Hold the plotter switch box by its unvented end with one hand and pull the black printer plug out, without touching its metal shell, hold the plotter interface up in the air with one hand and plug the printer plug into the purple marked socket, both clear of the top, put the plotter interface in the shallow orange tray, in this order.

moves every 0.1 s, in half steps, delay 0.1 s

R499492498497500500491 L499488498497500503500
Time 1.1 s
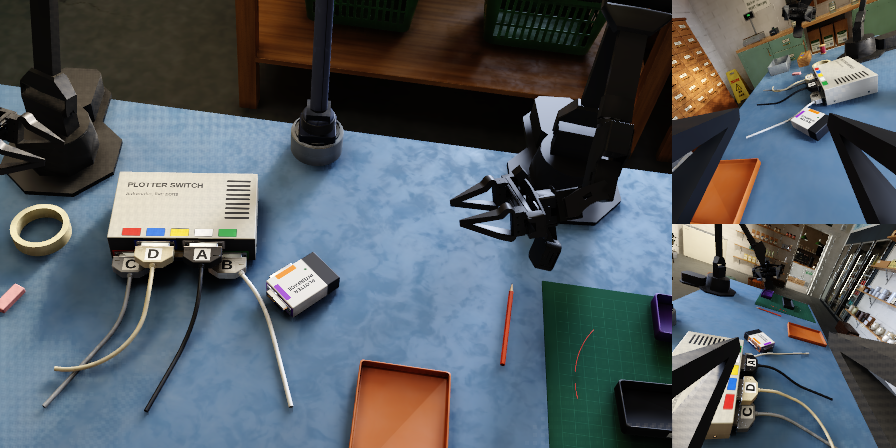C549 R410706453598513483489460409066 L553722447402519493501539592066

R506494498488494505500
R516500497476486512500
R531510497456470525500
R550520500433454536500
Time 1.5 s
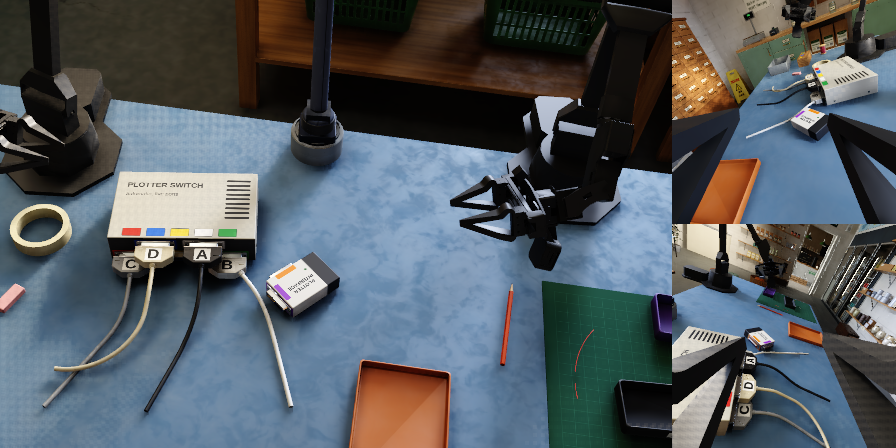C549 R411707453598515486494454411057 L553722447402519493501539592066

R564530501417440542500
R572536504409430544500
R574538503403422541500
R574538503402418536500
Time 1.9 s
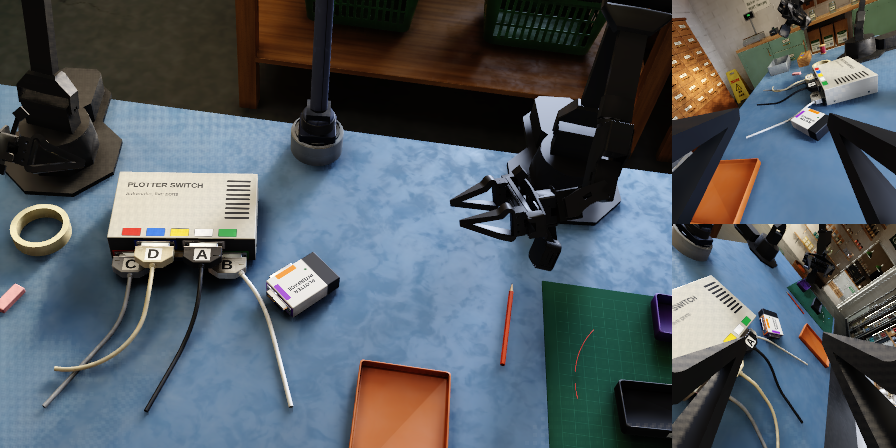C549 R420713454594535506532424443057 L553722447402519493501539592066

R572536501403412528500
R572532501405410524500
R571530500408406518500
R573532496408404516500
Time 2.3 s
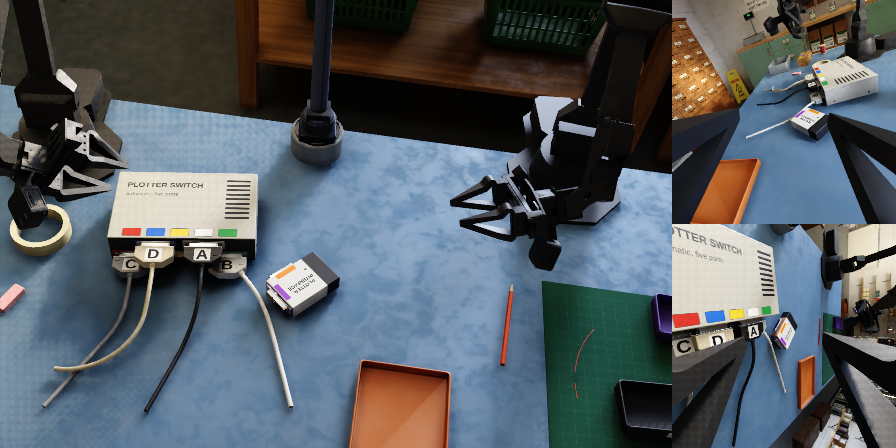C549 R431720455578557524557418510057 L553722447402519493501539592066

R573532493411400510500
R573532493413398506500
R573532493416396503500
R571532494420394502500
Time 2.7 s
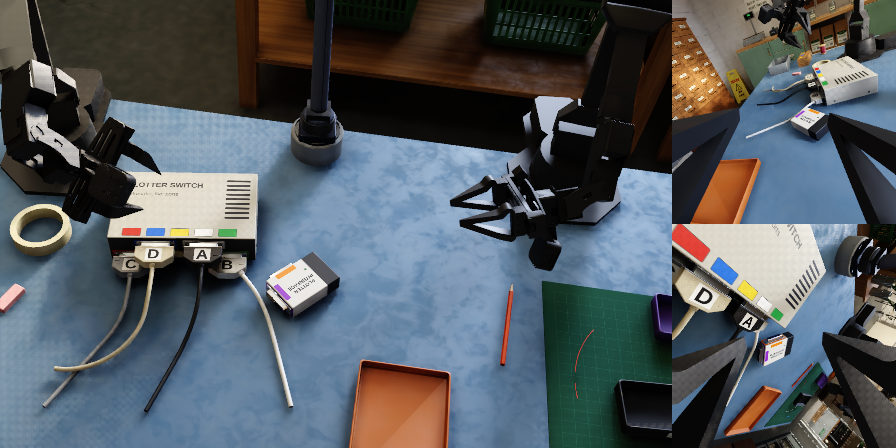C549 R442727455559575531536442573057 L553722447402519493501539592066

R573532493422392501500
R572530491426388500500
R574528492428386499500
R574526492431386499500
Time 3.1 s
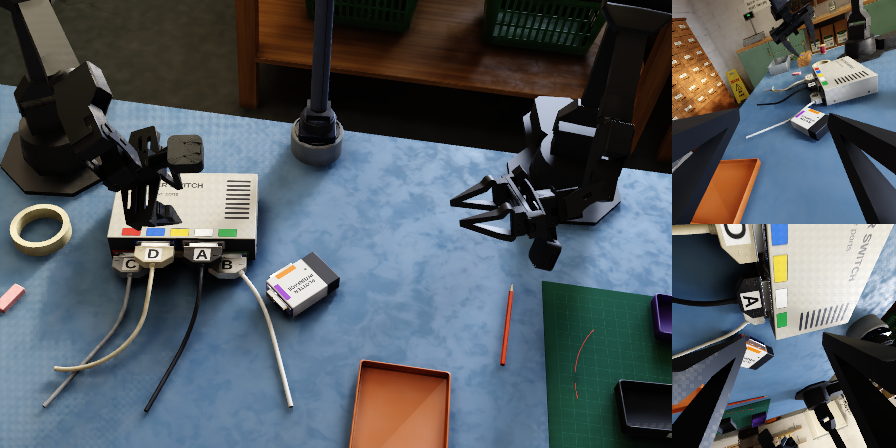C549 R453734455540588527481479596057 L553722447402519493501539592066

R579524493433384499500
R582524491436384499500
R582524491440382501500
R582526491442382503500
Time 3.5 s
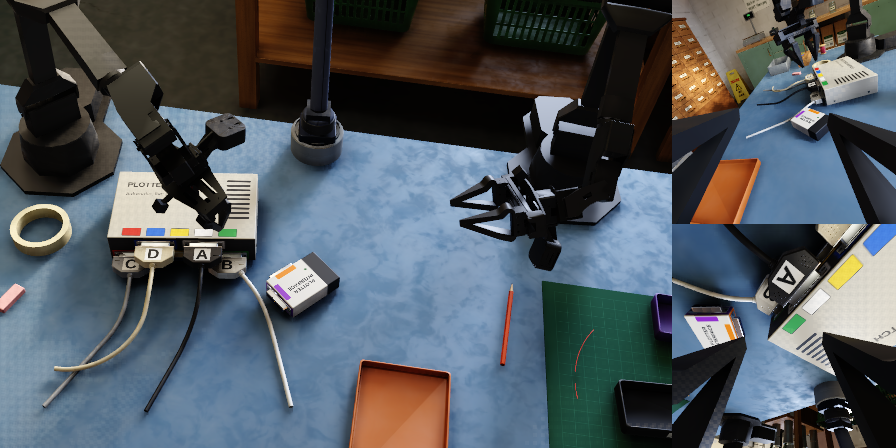C549 R464740454525596516425508566057 L553722447402519493501539592066

R579528493443380504500
R579526493444380506500
R579524493446380507500
R580522492450382509500
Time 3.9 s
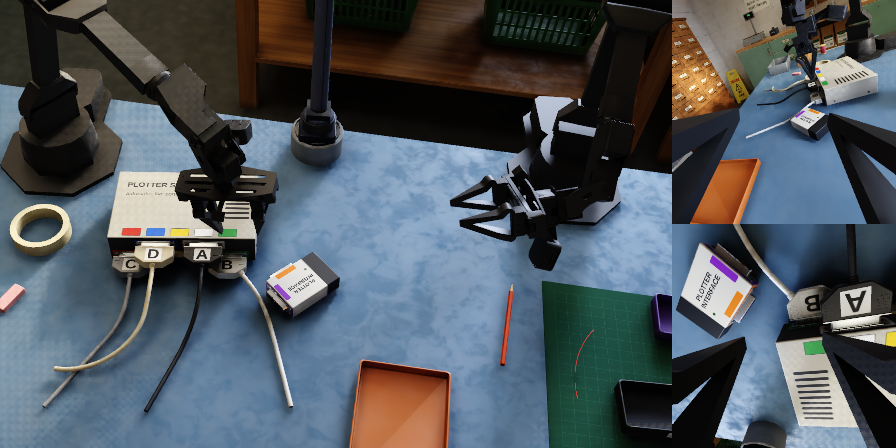C549 R475747454515599501401515500057 L553722447402519493501539592066

R574522492455392509500
R567526490461408510500
R555528490470434505500
R542532491
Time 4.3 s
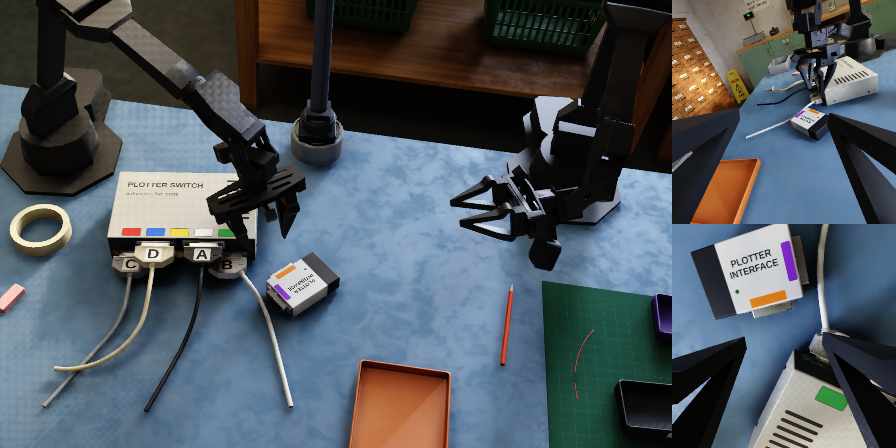C549 R484753453512598486418502443057 L553722447402519493501539592066

R529522491490482498500
R519510494
hold
hold
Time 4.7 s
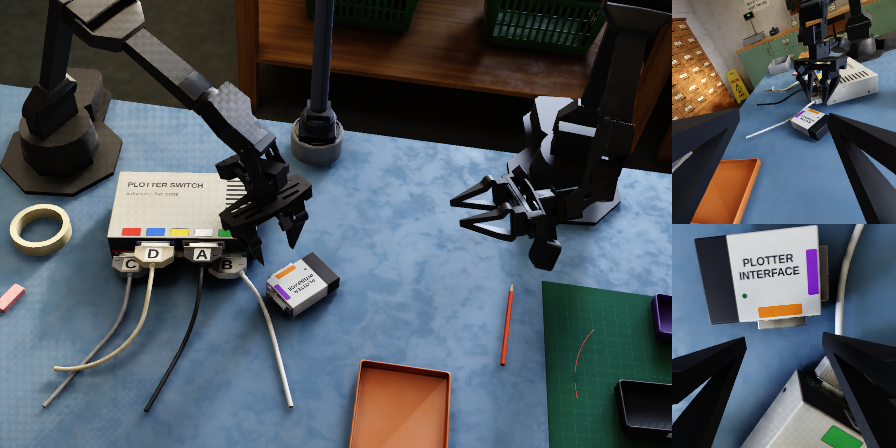C549 R487759452512598483424498435057 L553722447402519493501539592066

R511490498
R506506498497496497500
R500526497
R500540497499494498500
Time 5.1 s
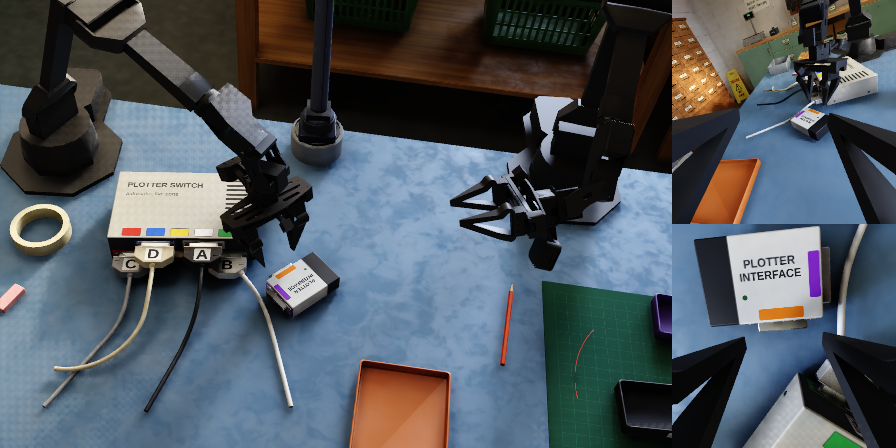C549 R488760452513598483425499434057 L553722447402519493501539592066

R500544494
R503538492
R504532489
R508520485
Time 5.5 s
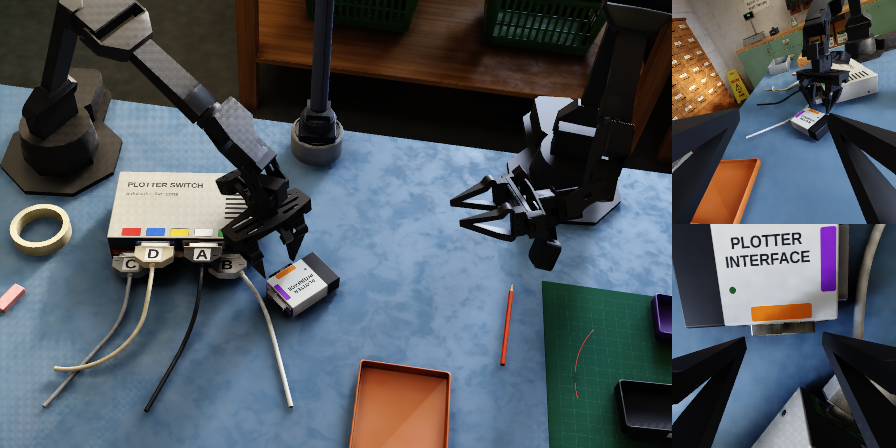C549 R488768453513598484426498432057 L553722447402519493501539592066

R511510482497500497500
R514500480496500495500
R519490479
hold
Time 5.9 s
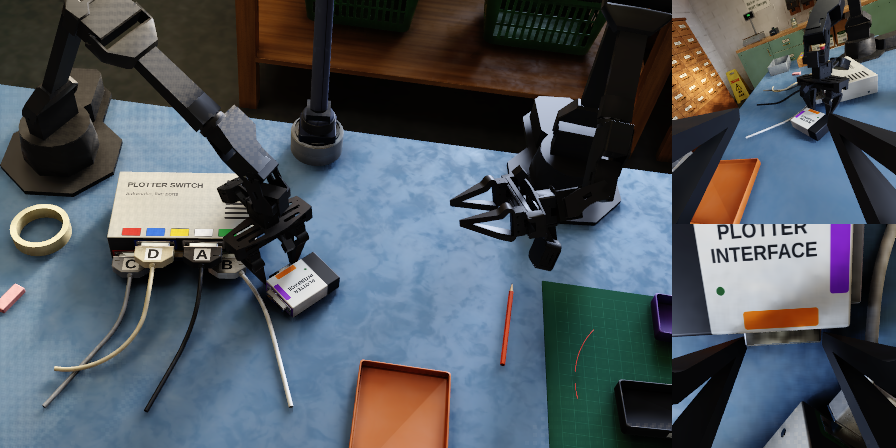C549 R488771452513598484427498432057 L553722447402519493501539592066

hold
hold
hold
R508490485498502494460
R508490485498502494460
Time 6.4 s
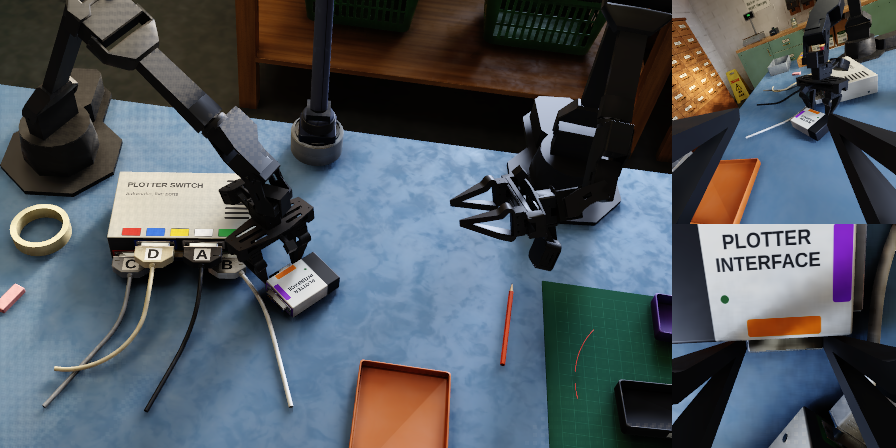C549 R489771451513598483427498432057 L553722447402519493501539592066

R508490485498502494460
R508490485496502495460
R509490489496500495490
R508490491497500497490
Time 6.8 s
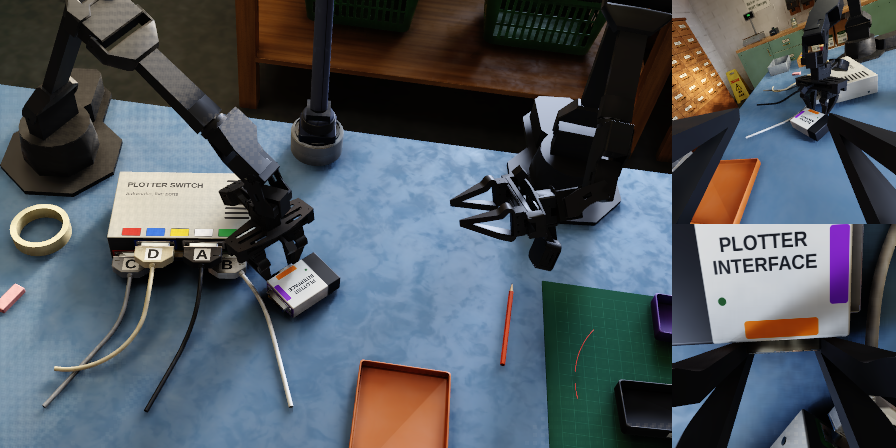C549 R489771451514598483426499432042 L553722447402519493501539592066

R508490491499500496490
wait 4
R512456492498500494500
R518424493498504491500
R531394497510522481500
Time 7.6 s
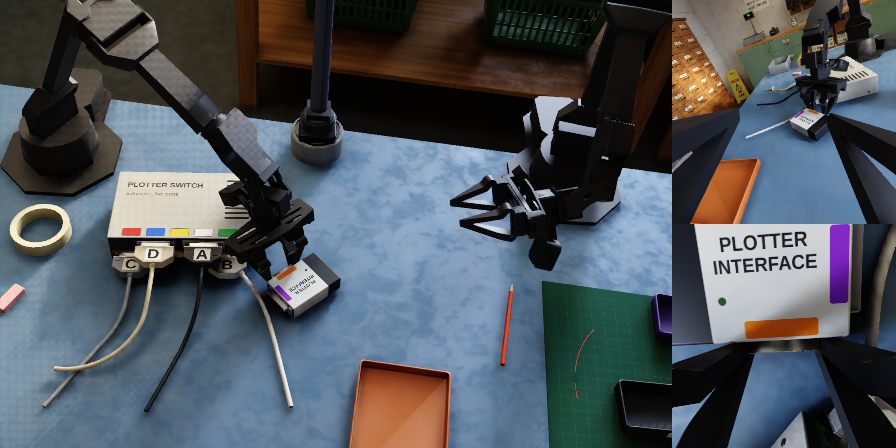C549 R489771451514598483427499432042 L553722447402519493501539592066

R547374499526544469500
R557384502545566464500
R555406500561576466500
R557420502571576469500
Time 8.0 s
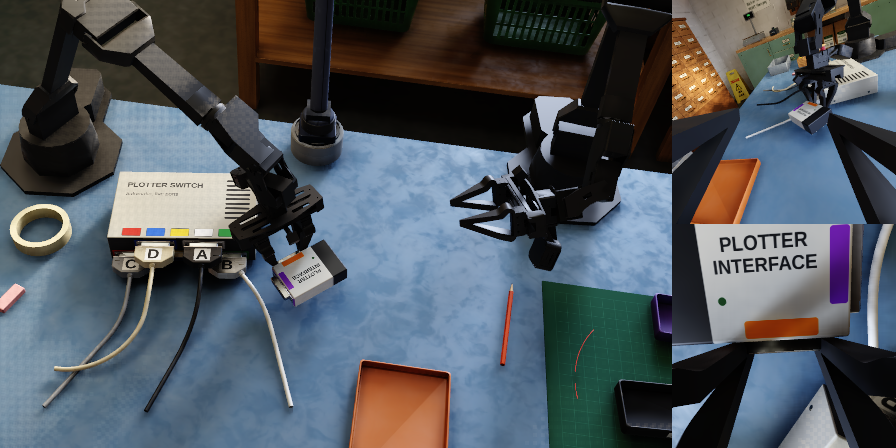C549 R493761453519598494416513448042 L553722447402519493501539592066

R556434507579572472500
R557436512584568473500
R560434515590564476500
R560434512592556479500
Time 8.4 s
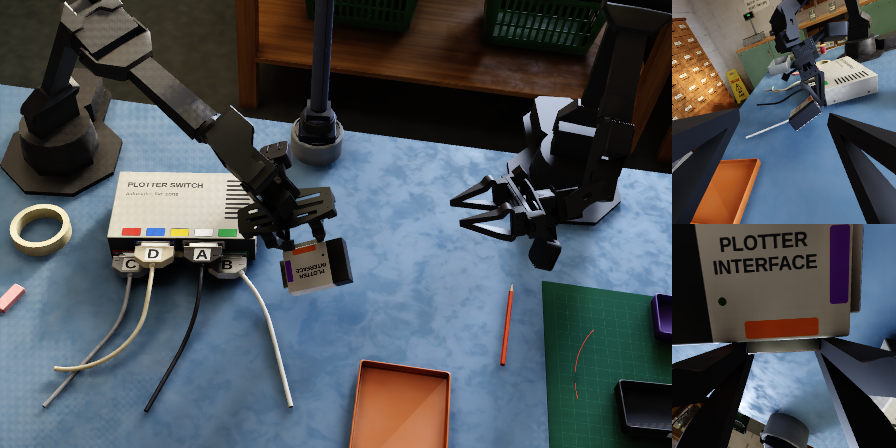C549 R501753455535591523407536497042 L553722447402519493501539592066

R559436510597550481500
R560440512599542484500
R561444513603534485500
R559450513602524487500
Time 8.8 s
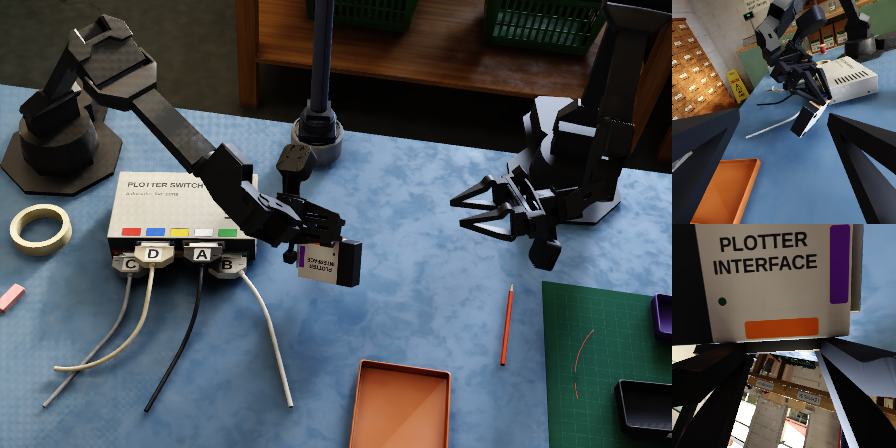C549 R509747458552567553415531544042 L553722447402519493501539592066

R553458510593516486500
R539474503571510487500
R529490497545506488500
R516492491
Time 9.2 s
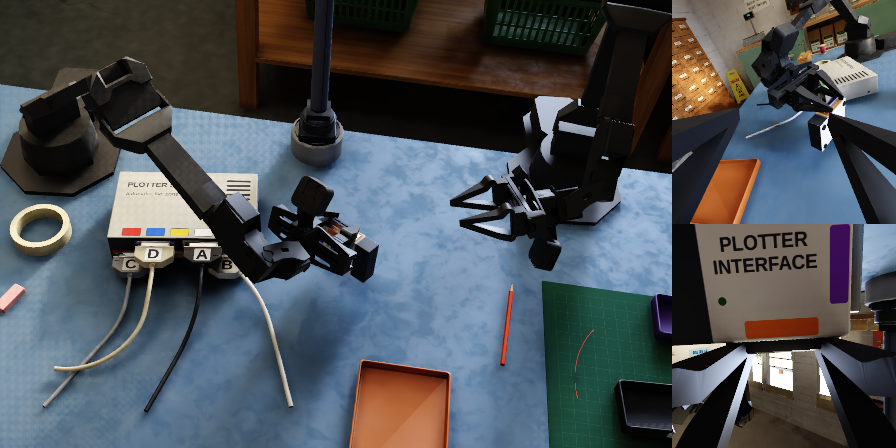C549 R518745461561531573422504563042 L552722447402519493501539592066

hold
R505476490
hold
hold
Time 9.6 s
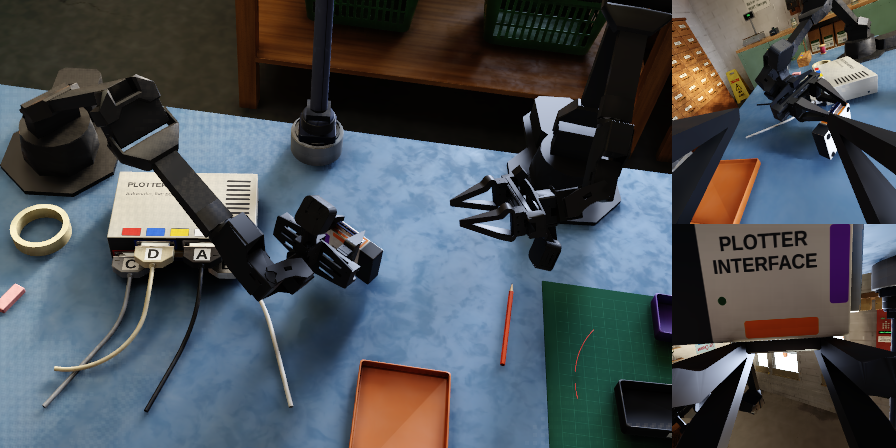C549 R519747462562523575423499564042 L553722447402519493501539592066

R502474490497504490500
R499478490494506487500
R497494490
R495506488
R497500487499504493500
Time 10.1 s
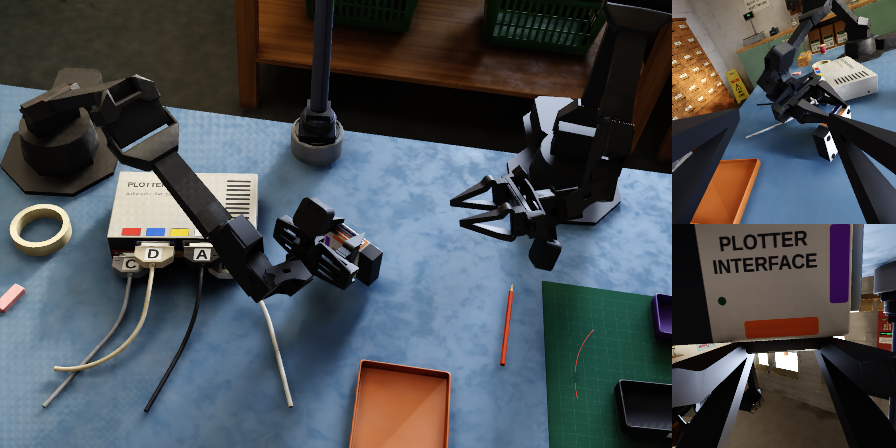C549 R519749462563522574424501564042 L553722447402519493501539592066

R498498489
hold
R498490491499502496500
hold
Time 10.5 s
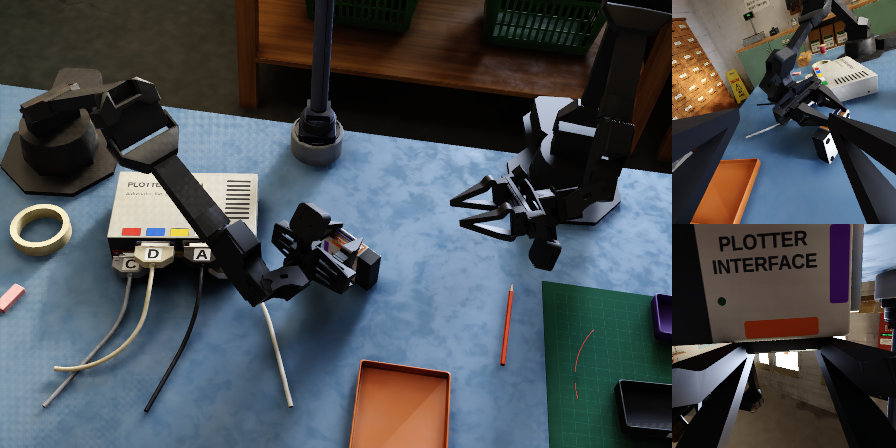C549 R519751461564521574424502565042 L553722447402519493501539592066

hold
R498490491499502496524
hold
hold
R499482490500502497500
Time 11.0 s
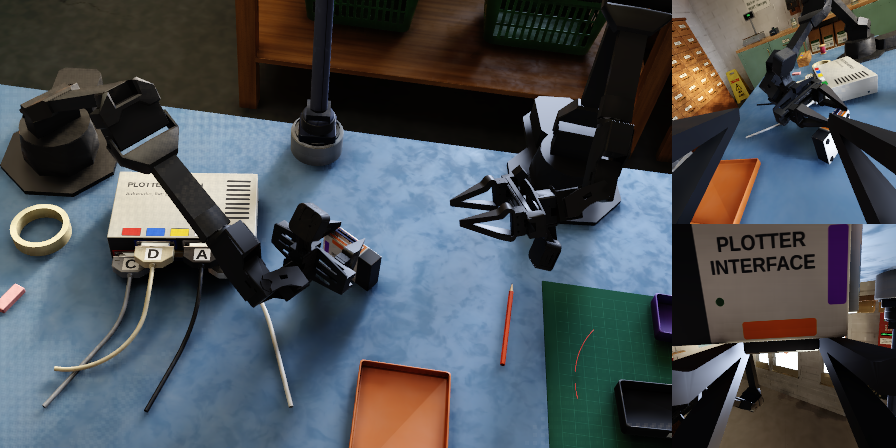C549 R519751461564521574424503565054 L553722447402519493501539592066

R499454490499502496500
R492420491497502497500
R461400497495508510500
R420390505491514523500
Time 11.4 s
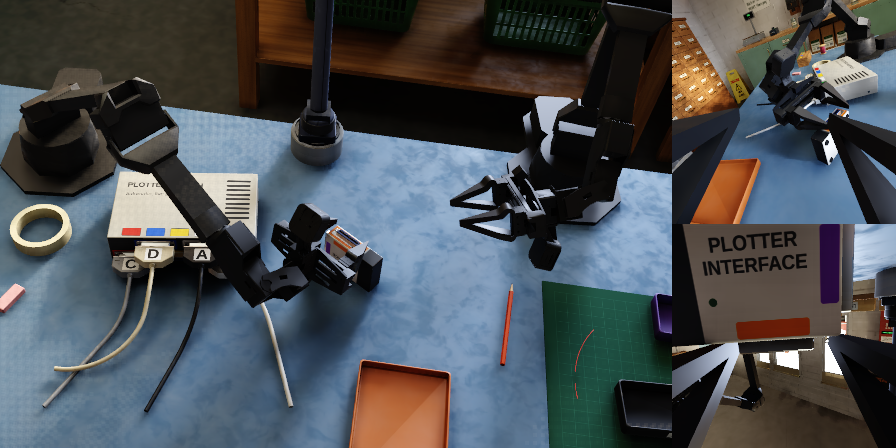C549 R518751461564521574424501565066 L552722447402519493501539592066

R379406509487520537500
R349434511485524547500
R330458514479526549500
R320472517478528548500
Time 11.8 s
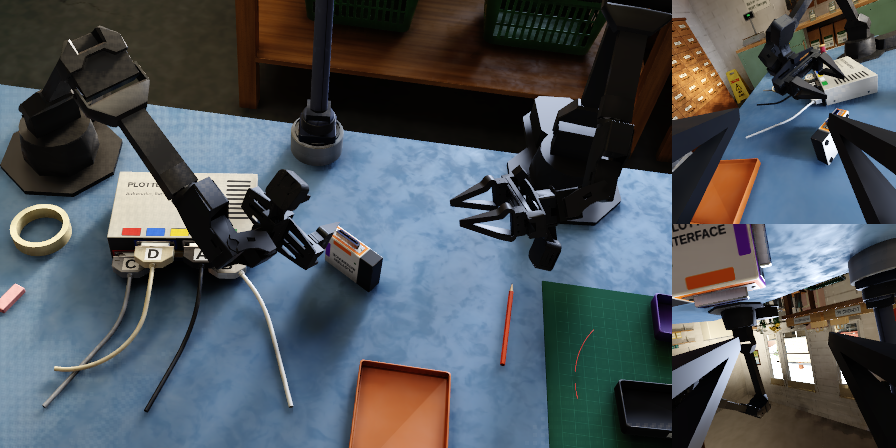C549 R503740463564536568431489571066 L553722447402519493501539592066

R315482521472528545500
R315490524471530543500
R314496522469532540500
R314500520467534539500
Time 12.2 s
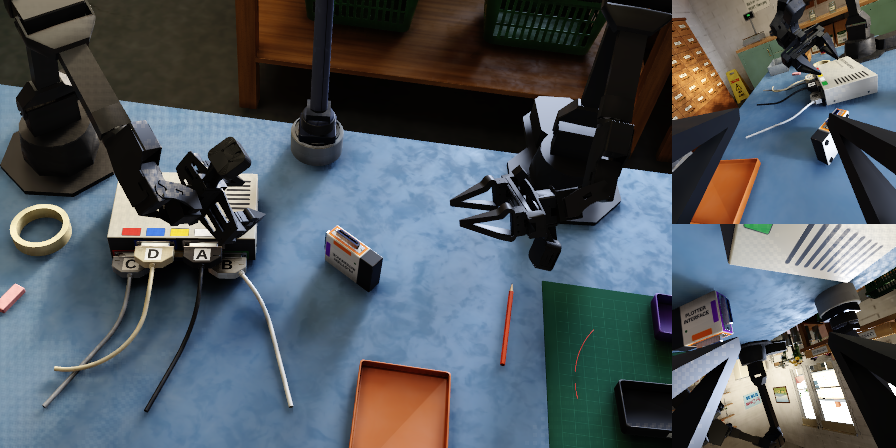C549 R475740467560560553446480582066 L553722447402519493501539592066

R317506517467536539500
R321510516466538537500
R326518518465540536500
R333524520466542534500
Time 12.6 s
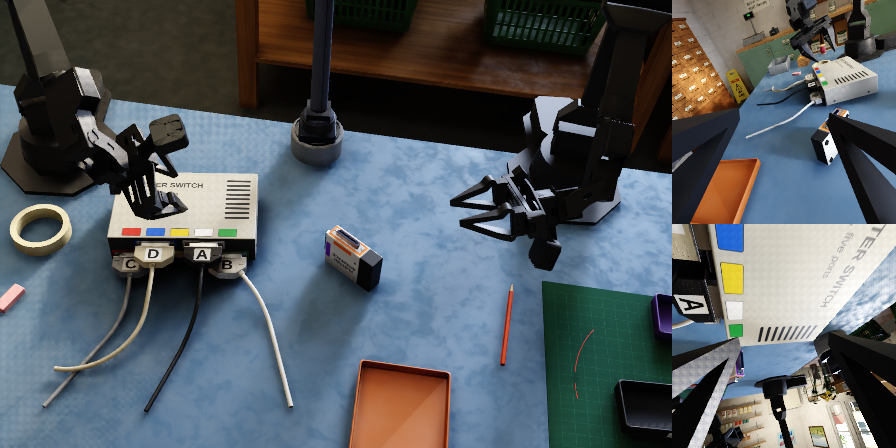C549 R446742470552580531467485593066 L553722447402519493501539592066

R347526518469542532500
R370526514475538526500
R409528507482528518500
R446530501488518510500
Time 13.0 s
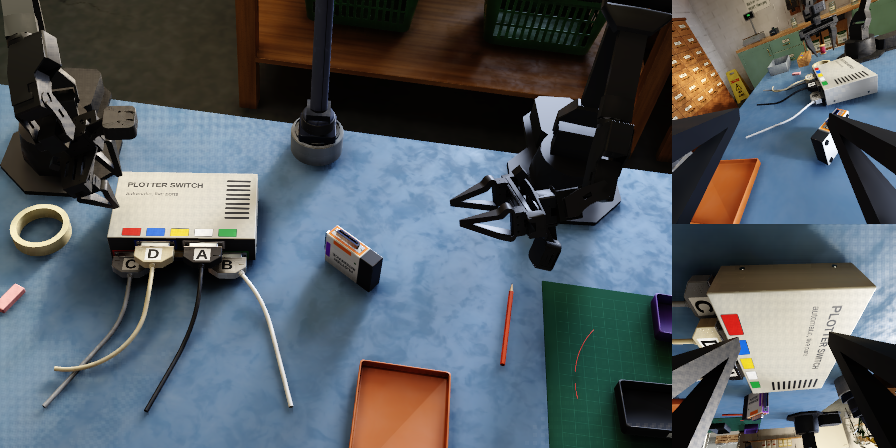C549 R421746473540591507489497599066 L553722447402519493501539592066

R475524498
hold
hold
R497498497
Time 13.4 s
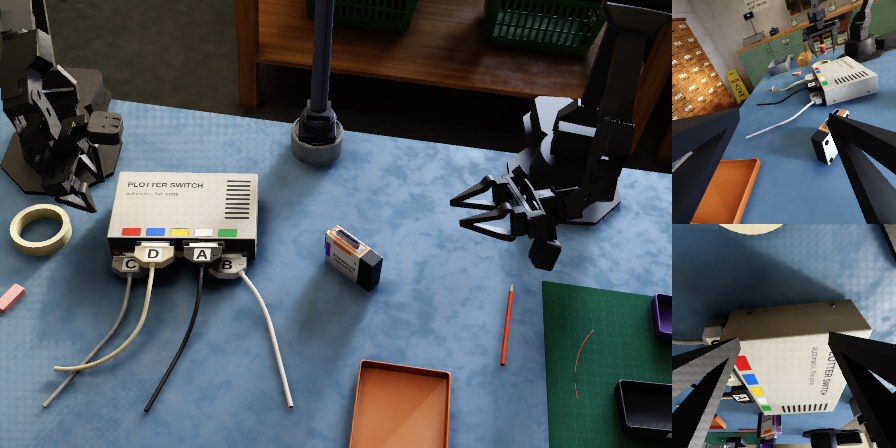C549 R414750474536593501497501600066 L552722447402519493501539592066

R499500498
R503520500498498501500
R507542502501496502500
R511562501501492502500
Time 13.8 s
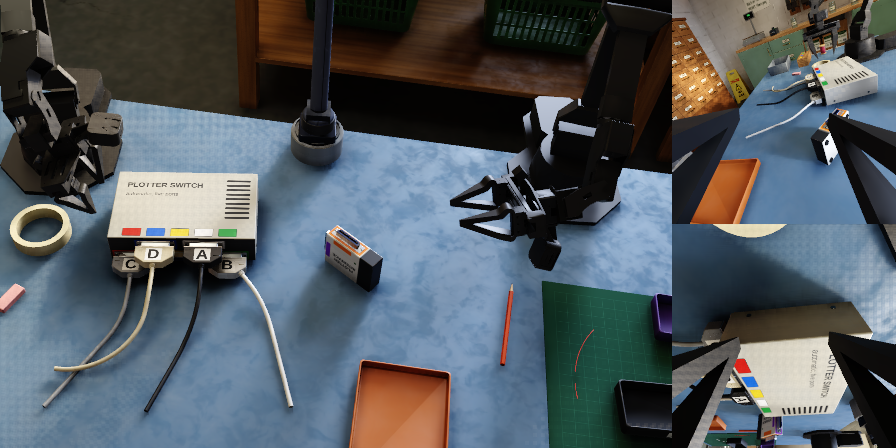C549 R414751474536593500497501600066 L553722447402519493501539592066

R516568500501492502500
R521556497
R530538495
R543518498
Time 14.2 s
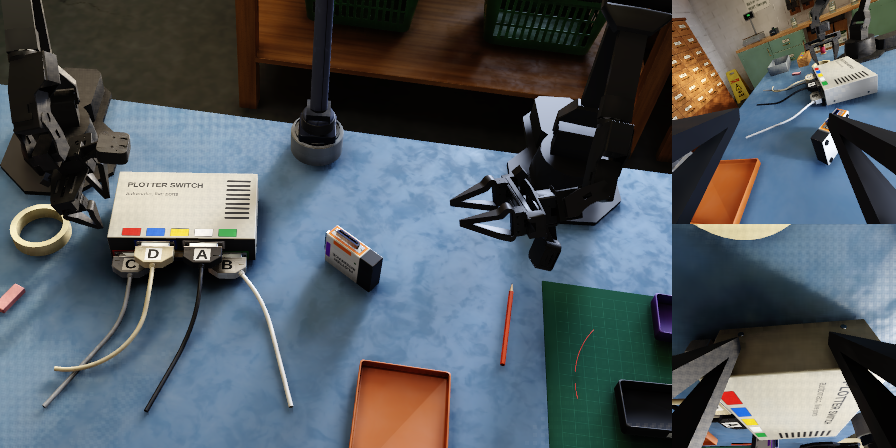C549 R415761474535594502494500600066 L552722447402519493501539592066

R551502498500500497500
R556492494500500494500
R563484491498500491500
R564480485495498491500
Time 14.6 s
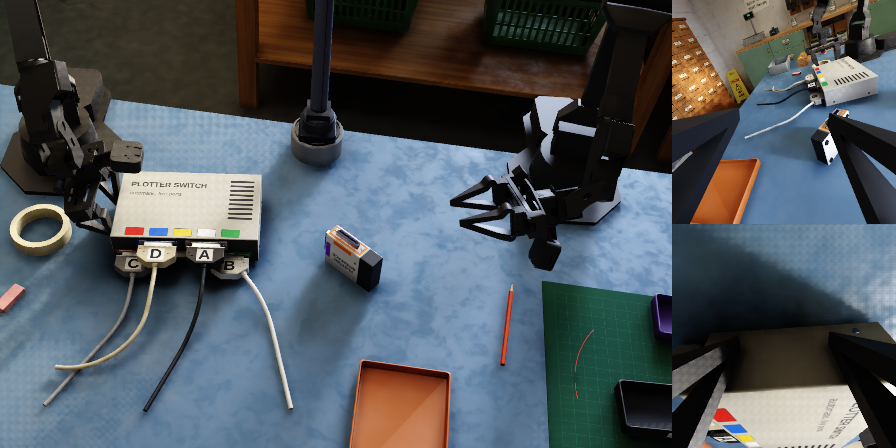C549 R420765474533594503495498600066 L552722447402519493501539592066

R560482491
R549484492
R540484495
hold
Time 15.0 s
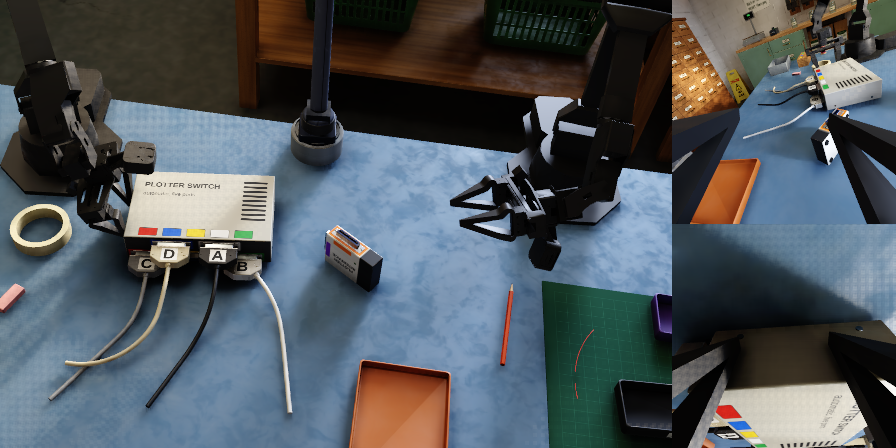C549 R425764473534594503495499600066 L552722447402519493501539592066

R526486494
hold
hold
R507464489495498497500 L490490503486508499460
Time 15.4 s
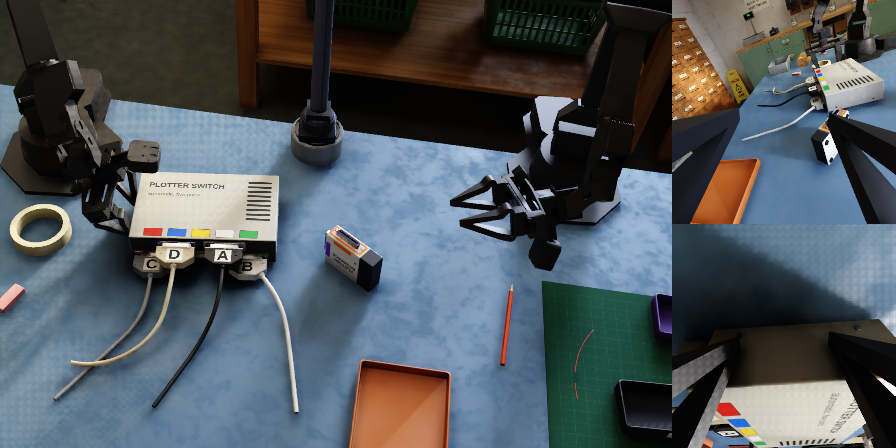C549 R426764473535594503495499600066 L553722447402519493501539592066

R497440487494500500500 L476492512475518495460
R501408483498506501500 L455496531457532487460
R510392478508518503500 L437500546443546483460
R538408468525538510500 L426506555431554480460
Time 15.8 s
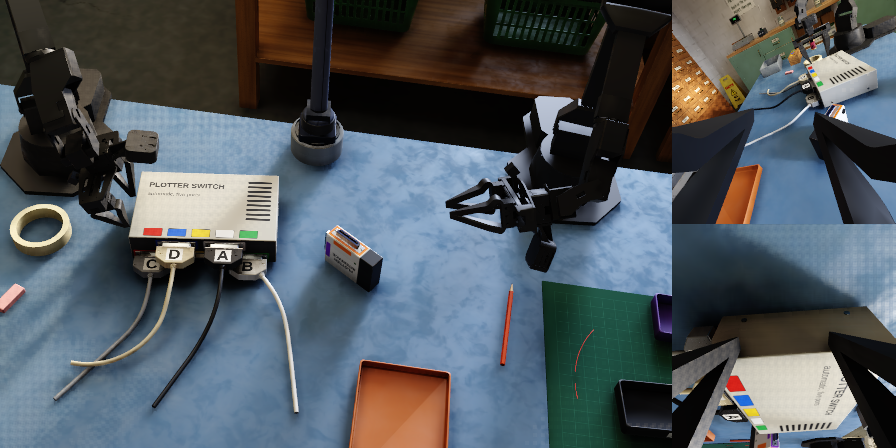C549 R426756473534594503496498600066 L549723450403523500512550585040

R563432457541556517500 L423510558425560483464
R585456451548568525500 L422512556422562485500
R593468449549572529500 L422512556421564488500
R593474449543576535500 L419512553421566491500
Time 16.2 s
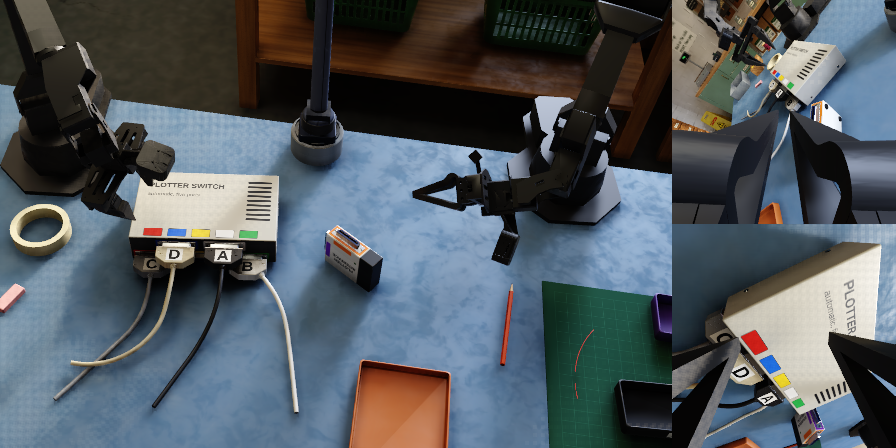C549 R435747467527595515531476592066 L538726460409538519542575551004

R593480449537576537500 L417510550420566495500
R592488448529578541500 L413508548421566499500
R592494448525578542500 L413508546420566502500
R591500449522580544500 L410508540420566505500
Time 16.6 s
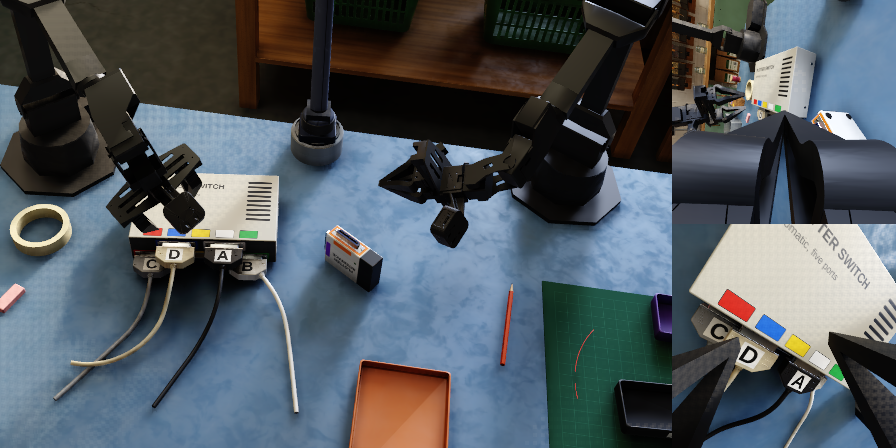C549 R448745459515595527574471561066 L526730468421553531555584497000

R591504449518578545500 L411508534421566507500
R586508453511574543500 L408506531421568509500
R577510461507566539500 L407504530422568514500
R558516472502546527500 L403502531424568515500
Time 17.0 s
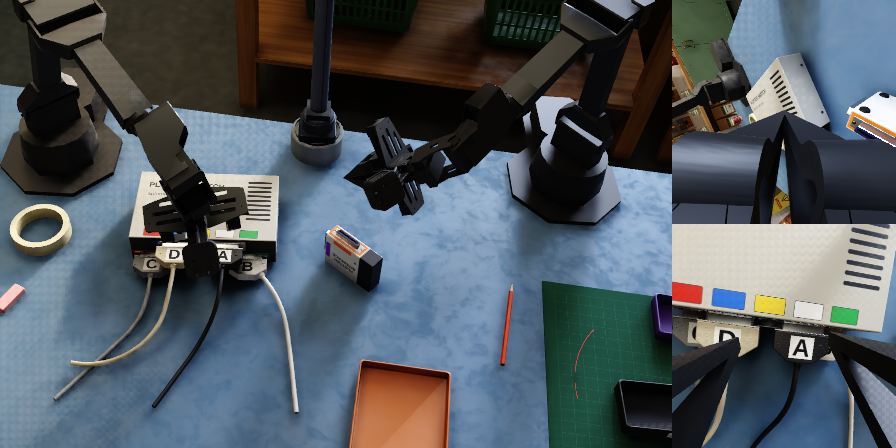C549 R461748452503594534598490518066 L512734474432565534542572445000

R538522483500528516500 L398502529422566517500
R522516489 L396502526423566518500
L393500523422566519500
R512494495 L395500519423566521500
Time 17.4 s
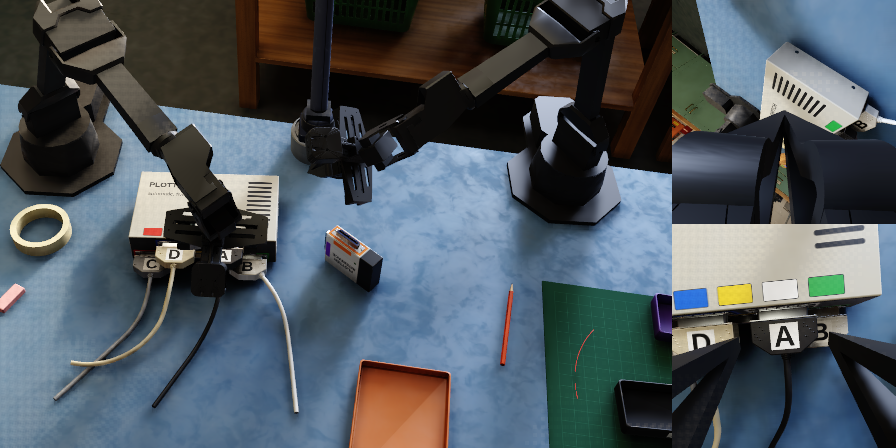C549 R466753450499594535600501501066 L498737479440574529510543410000

L397500517422566522500
L395500516422564522500
L390500515423562524500
L374500513429558524500
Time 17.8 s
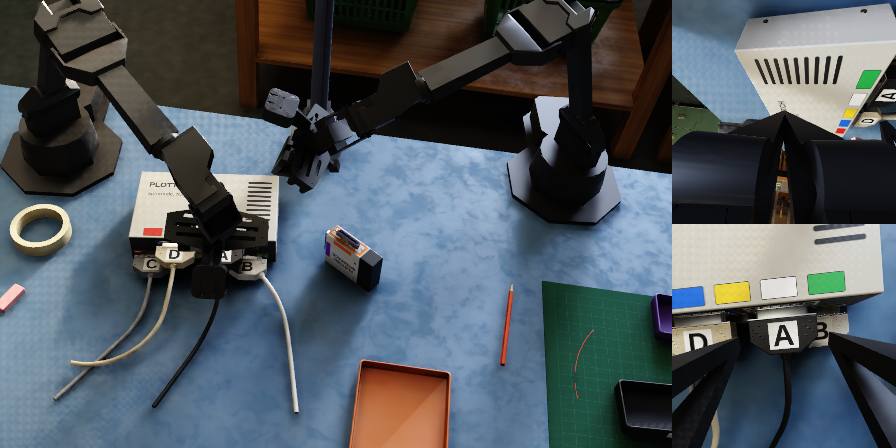C549 R466753449499594535600501501066 L483741482442579519472502404000

L356500507437550528500
L339500503454536529500
L331500500470522533500
L343494495482512534500
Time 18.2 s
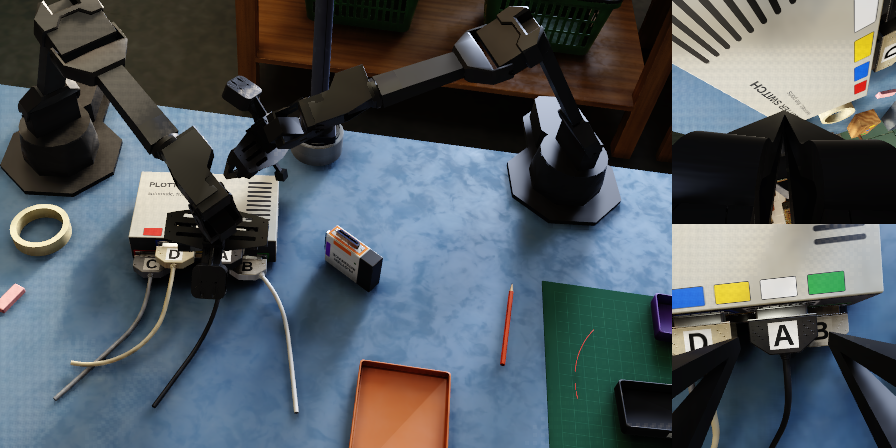C549 R466753449499594535600501501066 L461745483437577510450469419000

L365488489487506534500
L397480488491504529500
L427474489492502525500
L455470494
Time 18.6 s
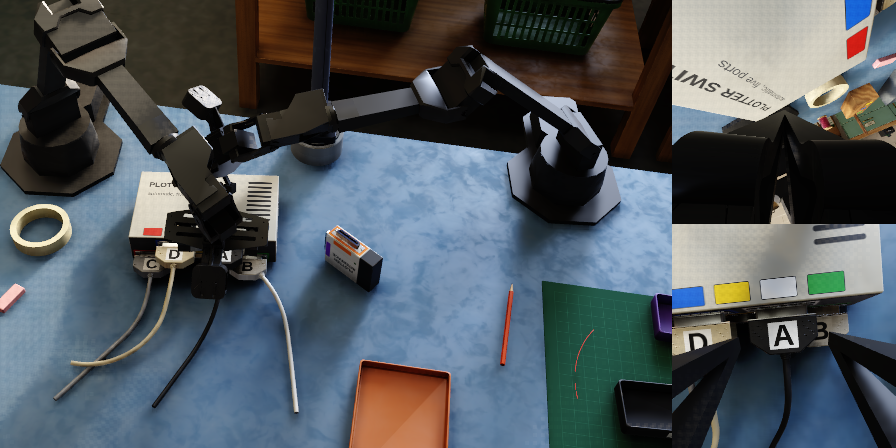C549 R466753449499594535600501501066 L442749480427568508452458423000

hold
hold
hold
R508500491497496497500 L487480498
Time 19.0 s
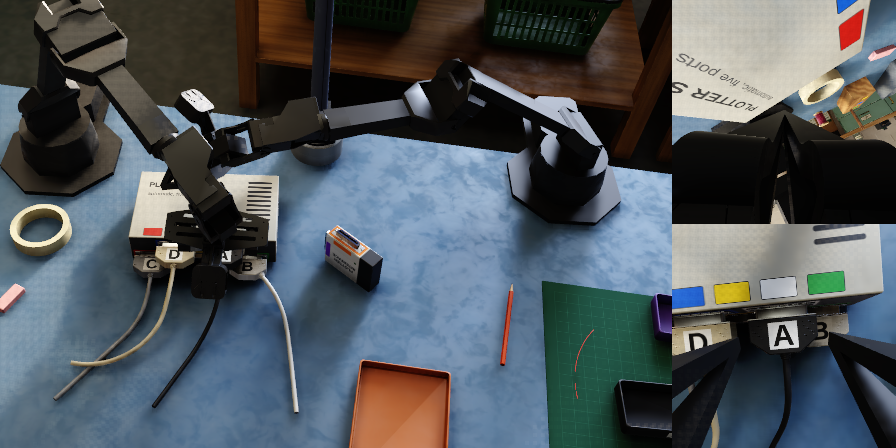C549 R466753449499594535600501501066 L438749480425566507453455424000

R507510486499494496500 L484498493495500507500
R503520492500492494500 L482520492494500502500
R500520497502496496500 L485534489493502501500
R497512500 L489538493496502498500
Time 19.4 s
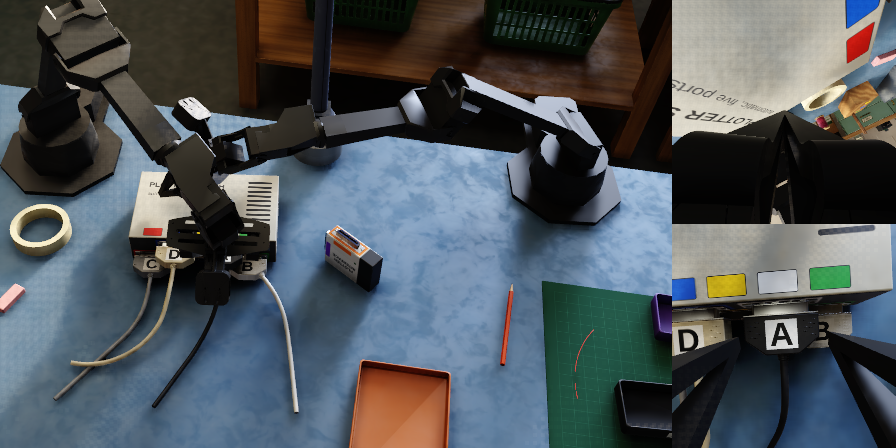C549 R467756449498593536600500504066 L437754479426567506453455424000

L493536495499502498500
R506478495496500495500 L496454498498500507510
L496454498498500507505
hold
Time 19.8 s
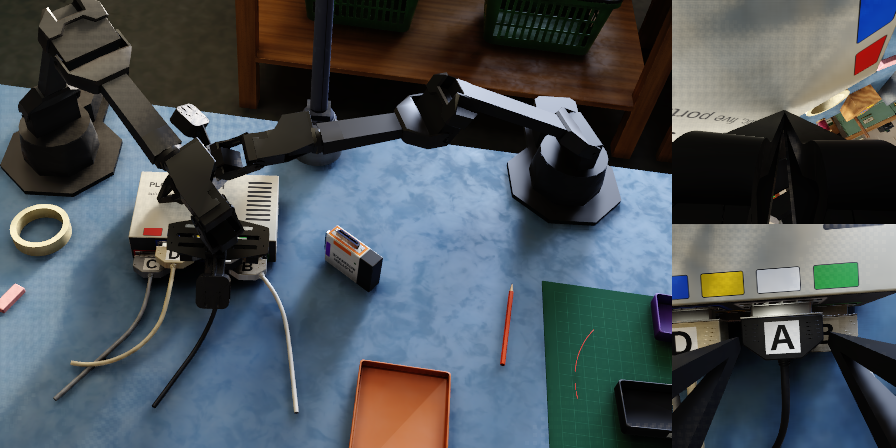C549 R466758450498593537600501504066 L437756478426566506453454425004

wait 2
R510470494492500494500 L496460498
R510466497489498491500 L496468498500500506500
L497480500500500503500
R510468499489498491500 L501494502499500498500
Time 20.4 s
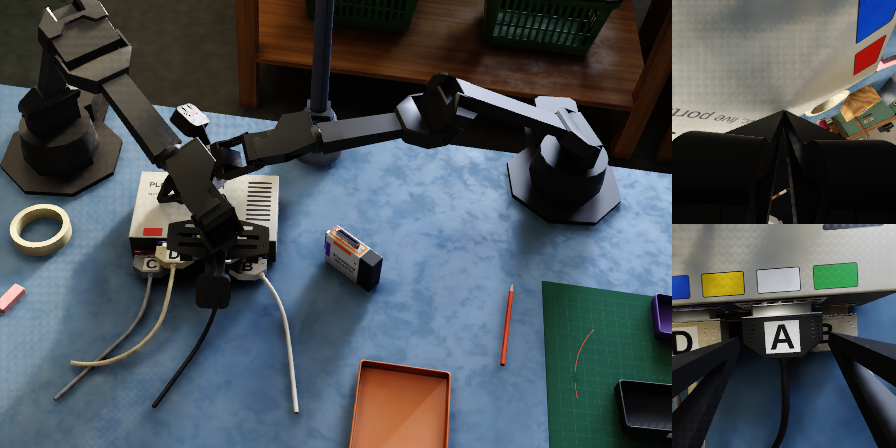C549 R466758449498593536600500504066 L437756478426567506453454425000

R508476501 L504508502499500496500
R510482502 L507522502500500494500
R508490503 L510536505501502492500
R508496506496498495500 L512548505501502489500
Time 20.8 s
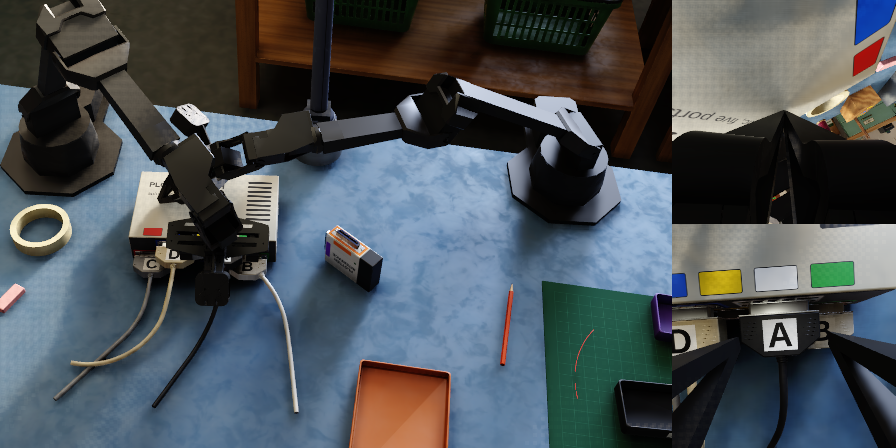C549 R467758449500594534600499504066 L437756478426567506453454425000

R508502506497498497500 L514562507501502486500
R508504509499498498500 L516572507501502483500
R509504511 L516574507
hold
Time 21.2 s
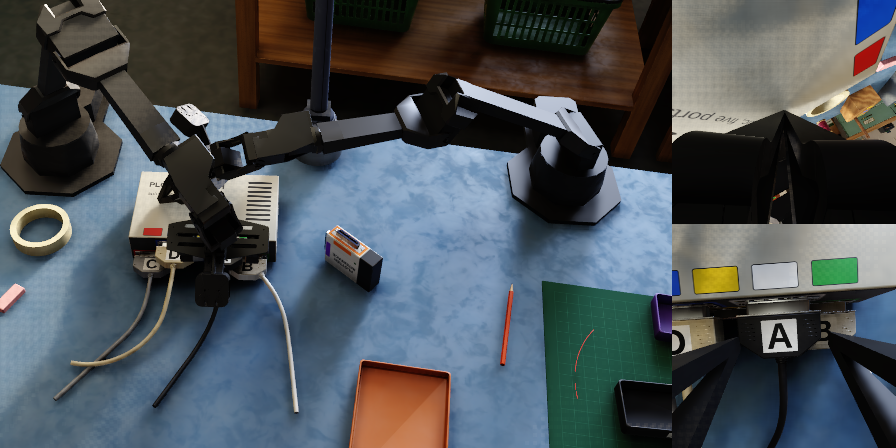C549 R467759449500594534600498504066 L437756478426567506452454425000

hold
R509478495499500498500
R508454482
R509450479499502498500
hold
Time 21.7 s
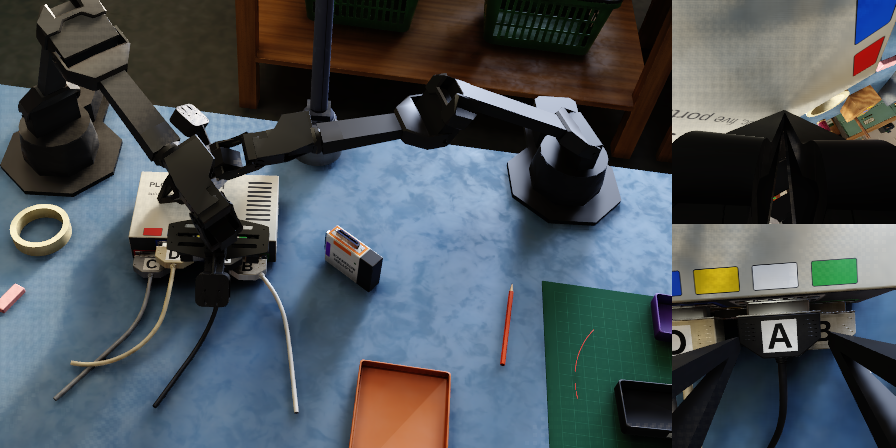C549 R467758449500594534600499504066 L437756478426567506452454425000

R500480487
R498492494499502498500
R499496498
R498498501499500498500
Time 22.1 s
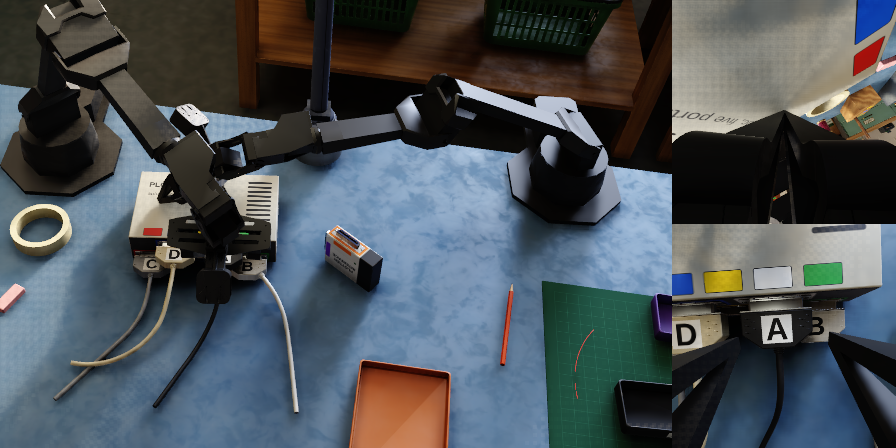C549 R467754448500594534600499504066 L437756478426567506452454425000

R498498501
hold
hold
hold
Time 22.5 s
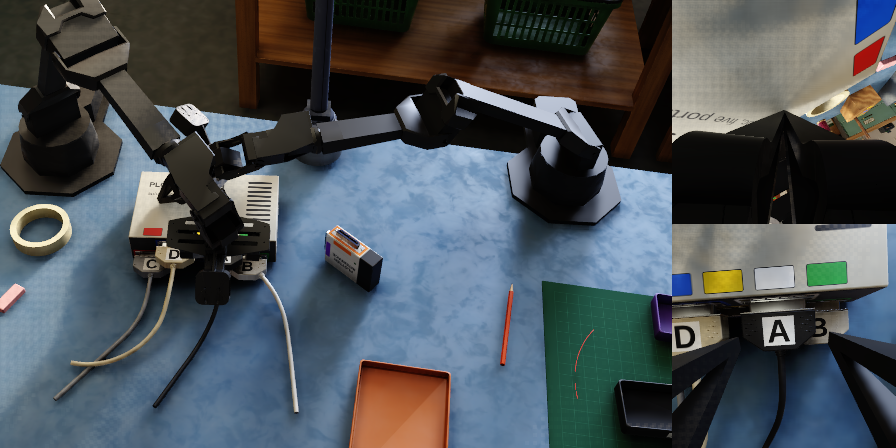C549 R467756448499594535600499504066 L437756478426567506452454425000

R499492498500500497500
R497494500503500497500
R497498500506500498500
R494500500507500496500
R496502498507500496500
